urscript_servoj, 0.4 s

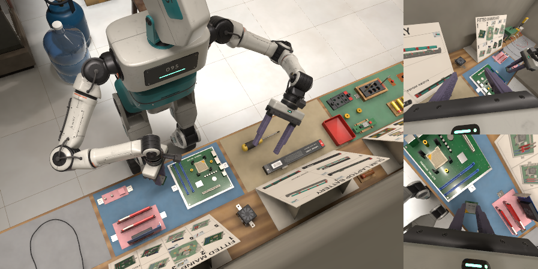R joints 54 43 -59 124 -117 103 24, 398 -166 68, 15 3 -99, 70 -71 8, 31. L joints 35 57 -13 113 -88 75 8, 506 214 240, 45 -65 -62, -56 -74 37, 84. Torso joints 349. Base. Camera 770 -302 1335, -34 27 -90, 46 89 9
servoj([0.9440, 0.7529, -1.0315, 2.1695, -2.0390, 1.7946, 0.4235]) # right
rq_move(193) # right
servoj([0.6085, 0.9950, -0.2226, 1.9765, -1.5441, 1.3045, 0.1337]) # left
rq_move(88) # left
set_torso([0.349])
set_base([0.000, 0.000, 0.0000])

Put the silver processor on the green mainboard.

servoj([1.0451, 0.5905, -1.1344, 2.1394, -2.0764, 1.7743, 0.8500]) # right
rq_move(199) # right
servoj([0.9797, 0.8517, -0.5254, 1.9267, -1.7936, 1.5806, 0.4345]) # left
set_base([0.000, 0.000, -0.0004])
